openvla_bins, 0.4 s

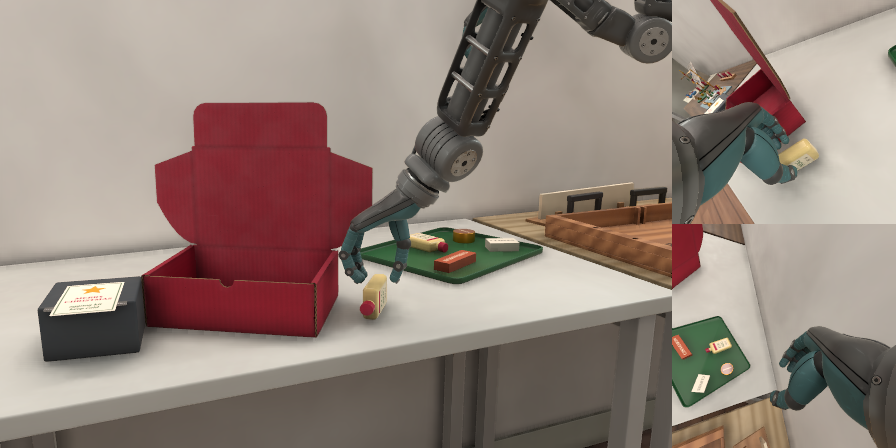R 344 -381 1354, 25 96 13, -90 18 39, 40, tips 15 19 124, 21 74 125, 4 75 125, -12 75 122. L 65 76 931, 2 98 22, 96 5 -28, 36, tips 15 -21 124, 21 -72 125, 4 -72 125, -12 -73 121. Base. Camera 1145, -1 -97 -22

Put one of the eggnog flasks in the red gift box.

128 128 128 128 128 128 107 128 128 128 128 128 128 128 128 128 128 128 128 131 149 133 128 128 128 96 128 128 128 128 128 128 128 128 128 128 128 128 128 128 128
